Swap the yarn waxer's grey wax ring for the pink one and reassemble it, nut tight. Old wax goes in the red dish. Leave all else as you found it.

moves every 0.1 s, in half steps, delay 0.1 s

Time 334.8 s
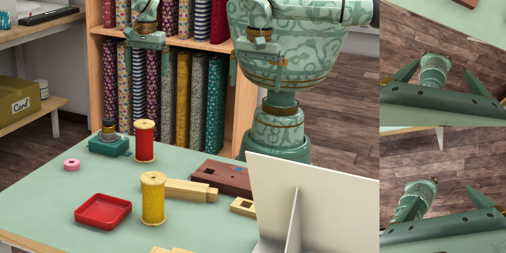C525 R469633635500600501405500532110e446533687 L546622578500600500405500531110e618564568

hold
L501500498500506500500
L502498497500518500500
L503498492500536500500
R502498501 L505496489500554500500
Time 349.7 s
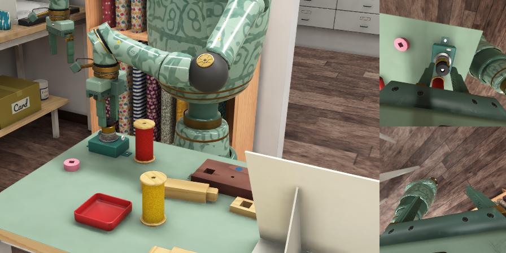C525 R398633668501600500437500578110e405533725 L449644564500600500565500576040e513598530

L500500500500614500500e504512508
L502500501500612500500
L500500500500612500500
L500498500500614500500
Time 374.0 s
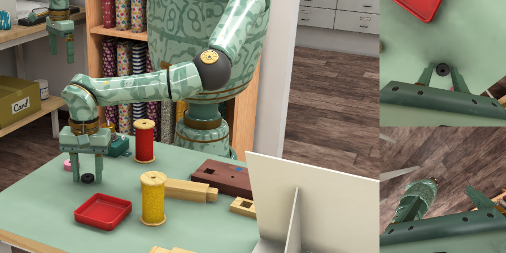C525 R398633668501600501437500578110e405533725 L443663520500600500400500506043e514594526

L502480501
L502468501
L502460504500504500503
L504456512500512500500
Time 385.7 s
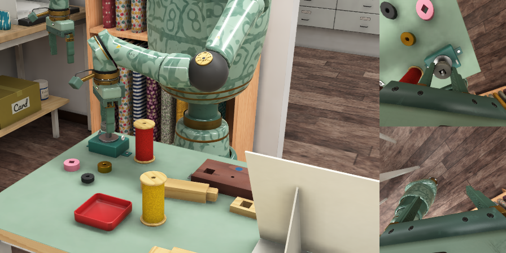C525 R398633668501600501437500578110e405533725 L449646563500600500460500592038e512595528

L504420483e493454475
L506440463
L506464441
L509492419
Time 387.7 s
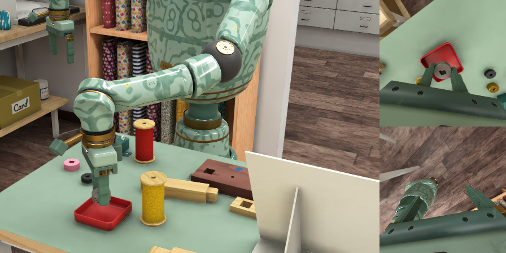C525 R398633668501600501437500578110e405533725 L457654483500600501460499592038e519587520

hold
hold
hold
hold
L497504505
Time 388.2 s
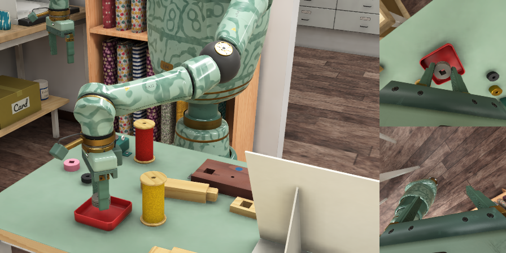C525 R398633668501600501437500578110e405533725 L457655483500600500460500592038e518587520

L494510508
L494518508
L498524506
L501522503
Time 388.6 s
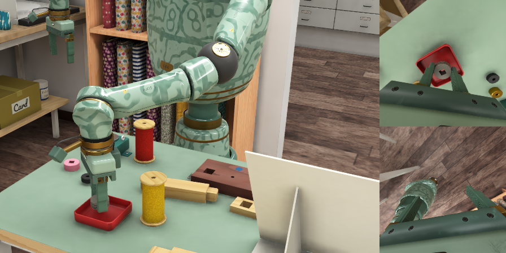C525 R398633668501600501437500578110e405533725 L456659484500600500460500592038e516589522

L499516502
L500508500
hold
hold
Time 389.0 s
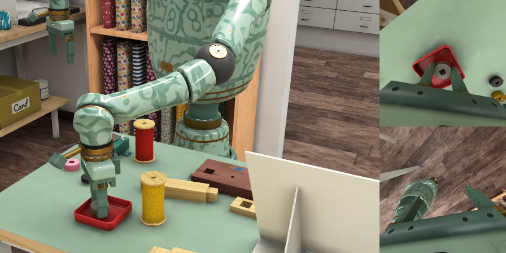C525 R398633668501600501437500578110e405533725 L456661485500600500460500592038e515589522

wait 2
L500500500
L500504500
L500506500
L502508501
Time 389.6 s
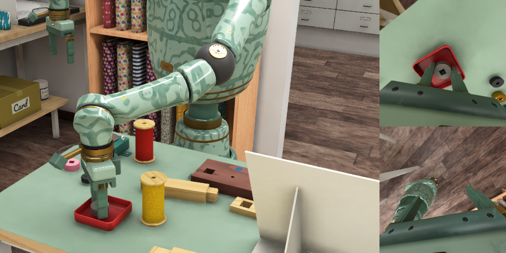C525 R398633668501600501437500578110e405533725 L456662484500600500460500592038e515589522

L501508503
L499510502
L500510500
L500498500
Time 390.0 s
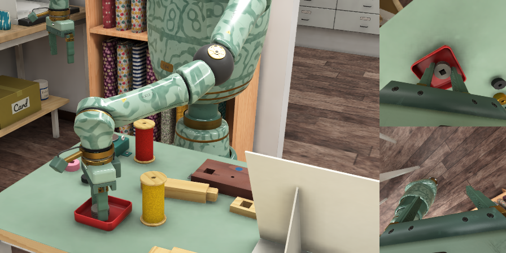C525 R398632668501600500437500578110e405533725 L456663485500600500460500592038e514590523

hold
hold
L502500501
hold
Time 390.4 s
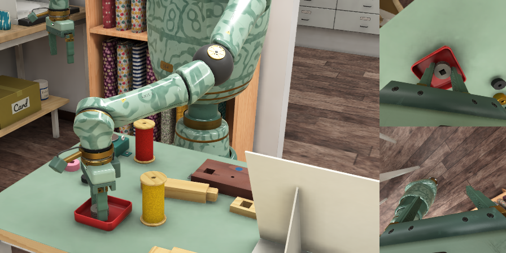C525 R398633668501600501437500578110e405533725 L456663484500600500460500592038e514590523

hold
L500500500500500500508
hold
hold
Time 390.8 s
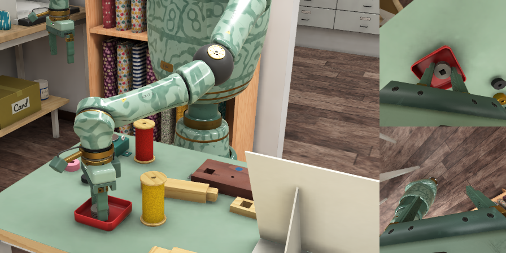C525 R398633668501600501437500578110e405533725 L456663485500600500460500592046e514590523

L500498500
L500494500
L502482501
L501464503500500500507
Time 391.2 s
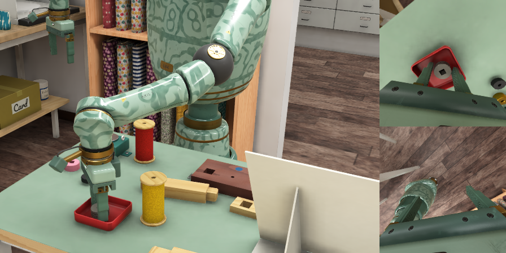C525 R398633668501600501437500578110e405533725 L456663485500600500460500592046e515590523

L498438506
L494420513
L487420530
L478436550
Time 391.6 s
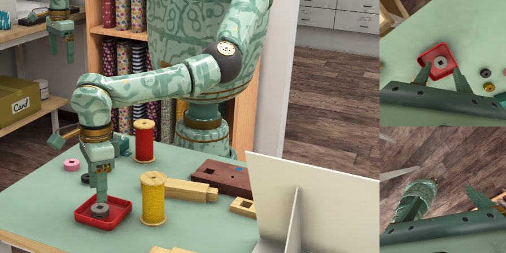C525 R398632668501600501437500578110e405533725 L455649486500600500460500592053e519587520

L466464571
L456488589
L451504597
L452510598
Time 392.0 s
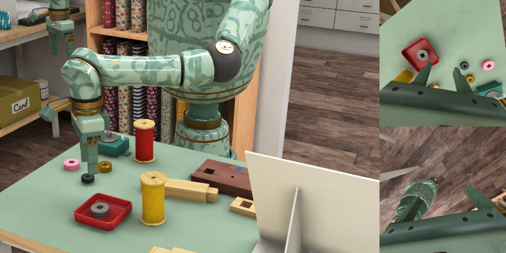C525 R398633668501600501437500578110e405533725 L446643504500600500460500592053e517587521

L451514600
L451514600
L451516597
L454522592
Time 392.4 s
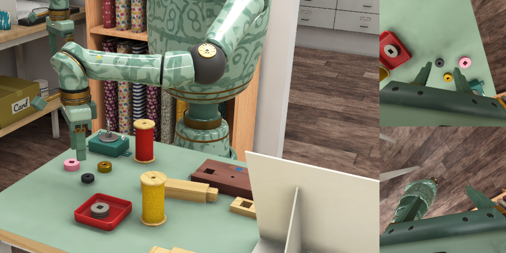C525 R398633668501600501437500578110e405533725 L437646522500600500460500592053e511590525

L464534574
L474540552
L487538525
L496528509
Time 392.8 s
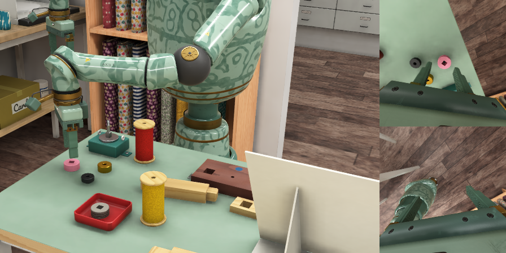C525 R398633668501600501437500578110e405533725 L430654537501600500460500592053e502594534

L502514501
hold
hold
hold
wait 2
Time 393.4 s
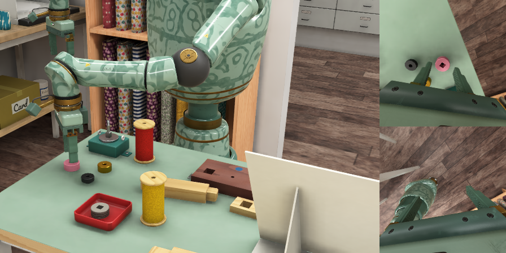C525 R398633668501600501437500578110e405533725 L430656537500600500460500592053e502595534

hold
L500508500
L498518499
L498526499
L501530498
L501528498
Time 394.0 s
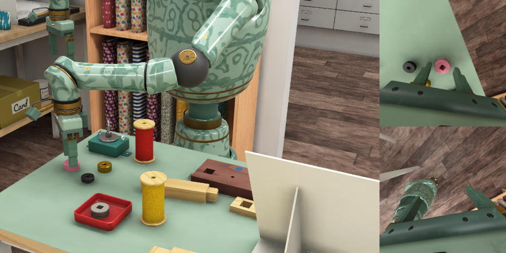C525 R398633668501600501437500578110e405533725 L430659537500600500460500592053e502596536

L500520500
L500510500
hold
hold
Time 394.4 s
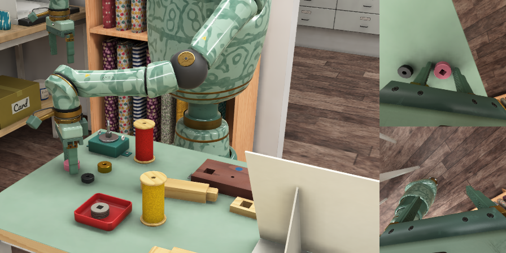C525 R398633668501600501437500578110e405533725 L430664536500600500460500592053e501597537

L502498501500500500482
hold
hold
hold
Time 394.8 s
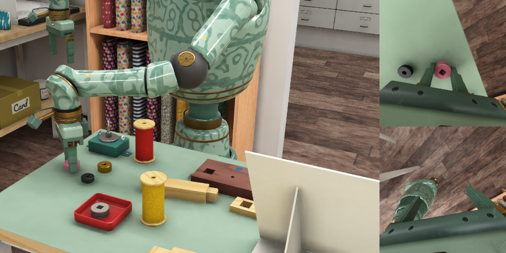C525 R398633668501600501437500578110e405533725 L430664537500600500460500592038e501597537

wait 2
L500488500
L503472502500502500500
L511448515499506502500
L523430530500512500500
L537422549500520500500
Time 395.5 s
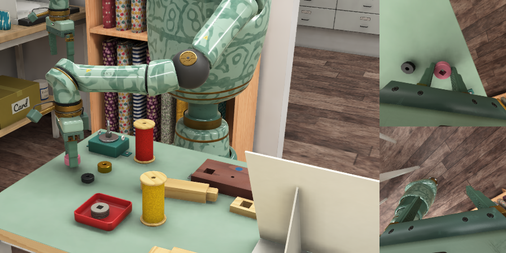C525 R398633668501600501437500578110e405533725 L431656539500600500463500593038e504596533

L546422560501524498500
L550426568501526498500
L552430569501528498500
L550444566501528498500
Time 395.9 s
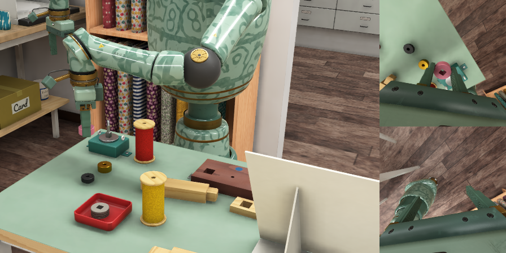C525 R398633668501600500437500578110e405533725 L439642549499600500477500597038e509593528

L544462559501526498500
L533492547501524498500
L523520533499522497500
L512532518501514498500
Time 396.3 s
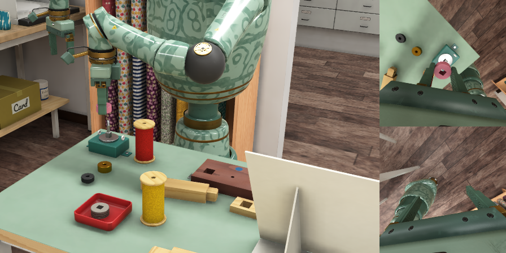C525 R398633668501600500437500578110e405533725 L447634561499600500495500600038e510590525

L505528506501506498500
L502516501
hold
hold
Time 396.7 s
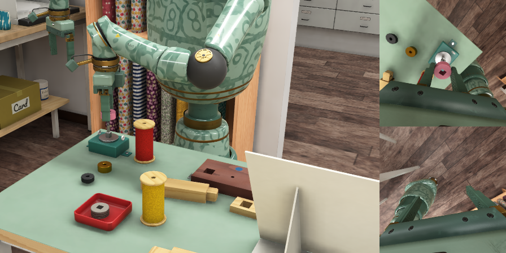C525 R398633668501600501437500578110e405533725 L449640563500600500502500600038e511593527

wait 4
L500510500
L499522502
L499532502500502500500
L500536500
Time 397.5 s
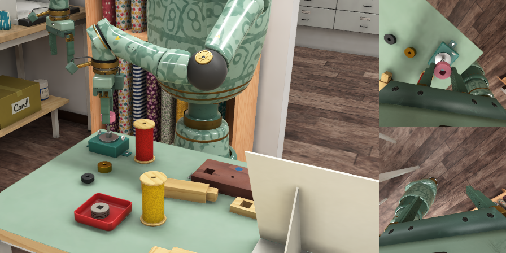C525 R398633668501600501437500578110e405533725 L449642563500600500502500600038e512595528

L502532501e511524515
L502522501e509520511
L500510500
hold
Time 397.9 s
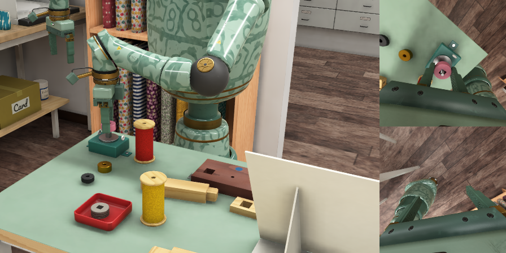C525 R398633668501600501437500578110e405533725 L449649564500600500503500600038e513599531

L500500500
hold
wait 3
L503502499
L503506499
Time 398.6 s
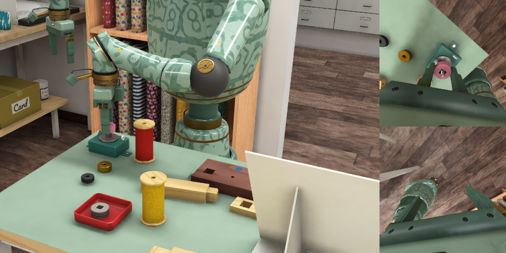C525 R398633668501600501437500578110e405533725 L449649564500600500503500600038e513600531

L503512499
L502518501
L502520501
L500518500
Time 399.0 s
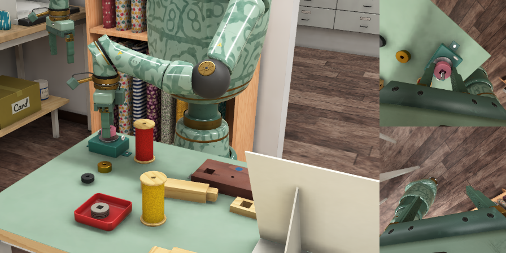C525 R398633668501600501437500578110e405533725 L449652564500600500503500600038e514601532

L501510498
L502504501
hold
hold
L500500500
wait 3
L500500500500500500510
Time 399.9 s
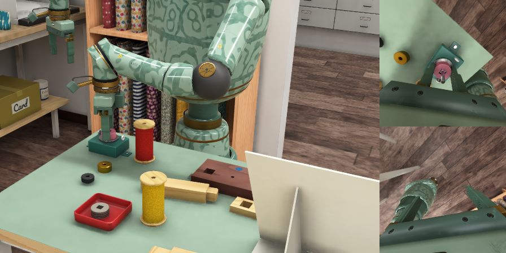C525 R398633668501600501437500578110e405533725 L449654563500600500503500600038e514602532

hold
hold
L502498501
L502494501
L502484501
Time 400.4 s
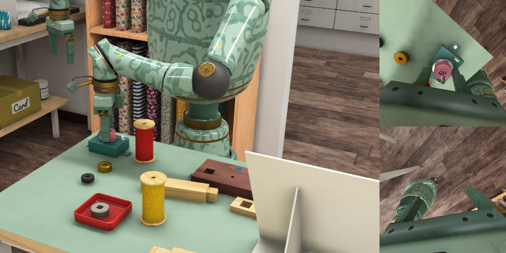C525 R398633668501600501437500578110e405533725 L449654563500600500503500600048e514602532

L502466501
L501440498
L502430494500500500504
L501442484
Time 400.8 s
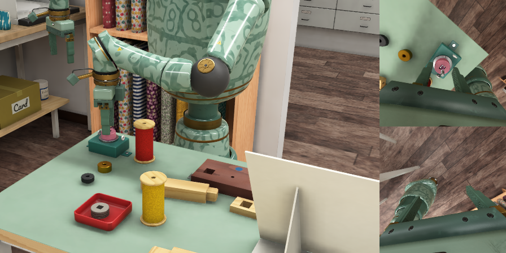C525 R398633668501600501437500578110e405533725 L449645563500600500503500600049e512596528

L503468468
L504496442
L505522419e538512490
L507542405
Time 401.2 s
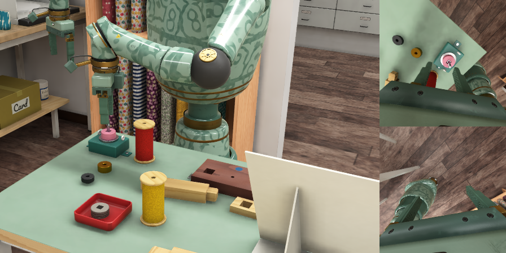C525 R398633668501600500437500578110e405533725 L449640555500600500503500600052e516594525

L506554410
L505562426
L505562447
L504548473
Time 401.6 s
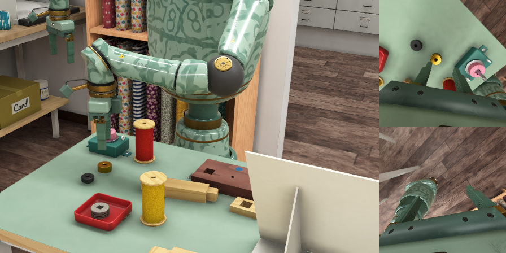C525 R398632668501600500437500578110e405534725 L450650539500600501503499600052e521597525

L501530491
L500514500
hold
hold
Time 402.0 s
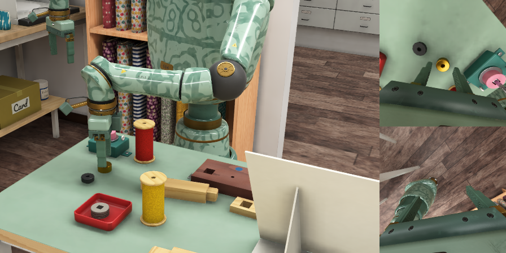C525 R398633668501600501437500578110e405533725 L451657535500600500503500600052e523600527

hold
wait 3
L500512500
L498526499
L500530500
